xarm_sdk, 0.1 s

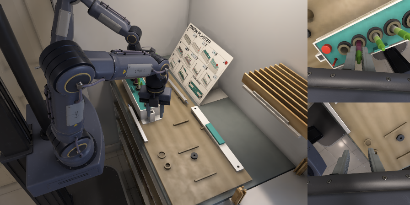R 382 -179 213, -1 0 -100, 86 -51 0, 38. L 424 185 139, 0 0 -100, -51 -86 0, 12. Base. Camera 144 -745 854, 28 67 -69, 93 -38 0
right.set_servo_cartesian([381.6, -178.7, 213.4, -179.8, 0.2, 59.1])
right.set_gripper_position(294)
left.set_servo_cartesian([424.4, 184.9, 138.8, -179.9, 0.2, -30.8])
left.set_gripper_position(91)
base.move(0.0, 0.0, 0.0)

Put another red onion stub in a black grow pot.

right.set_servo_cartesian([381.5, -178.8, 213.4, -179.8, 0.3, 59.2])
left.set_servo_cartesian([424.2, 184.2, 129.2, -179.9, 0.1, -30.8])
left.set_gripper_position(71)
base.move(0.2, 0.2, 0.0)
